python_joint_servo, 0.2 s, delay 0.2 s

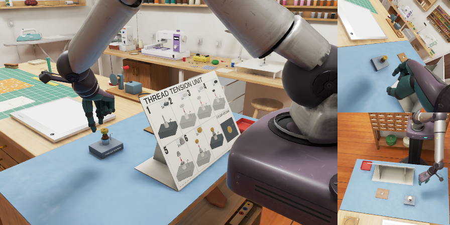R joints -33 52 -18 84 -32 46 105, 617 99 183, -1 0 -100, 50 -87 0, 21, tips 15 22 125, 15 72 125, 6 43 74, -10 40 66, -21 39 60. Torso joints 855. Base. Camera -49 541 546, 60 -70 -39, -76 -65 -1
arm.servo_j([-0.575, 0.902, -0.310, 1.458, -0.566, 0.803, 1.838])
arm.gripper.move(0.021)
arm.move_thumb(0.015, 0.022, 0.125)
arm.move_index(0.015, 0.072, 0.125)
arm.move_middle(0.006, 0.043, 0.074)
arm.move_ring(-0.010, 0.040, 0.066)
arm.move_little(-0.021, 0.039, 0.060)
torso.move(0.855)
base.move(0.000, 0.000, 0.000)

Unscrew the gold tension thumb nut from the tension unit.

arm.servo_j([-0.352, 1.164, -0.284, 1.018, -0.455, 1.014, 1.802])
arm.move_middle(0.006, 0.043, 0.075)
arm.move_little(-0.021, 0.039, 0.059)
